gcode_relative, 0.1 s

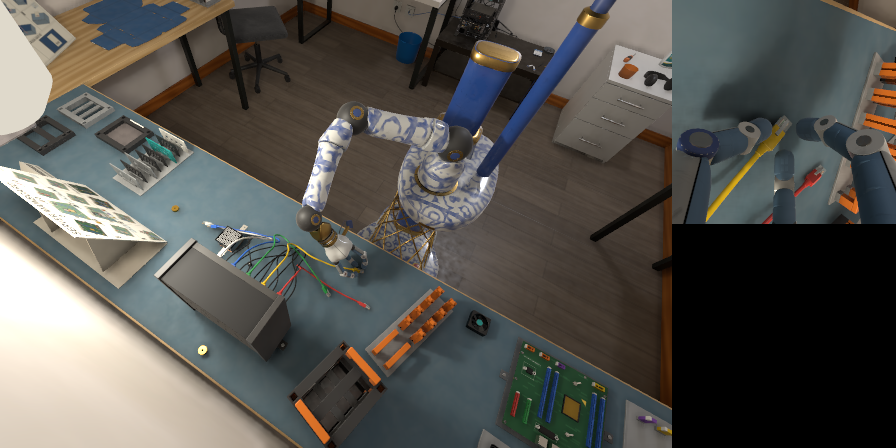R 482 -117 27, -5 68 -73, 54 63 55, 24, tips 0 -20 147, 18 10 146, -17 10 147. Base. Camera 903 -55 953, -49 -18 -85, -44 89 7

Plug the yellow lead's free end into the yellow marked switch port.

G91 G1 X-0.3 Y0.3 Z-0.5 A0.0 B0.0 C0.0 S24.6
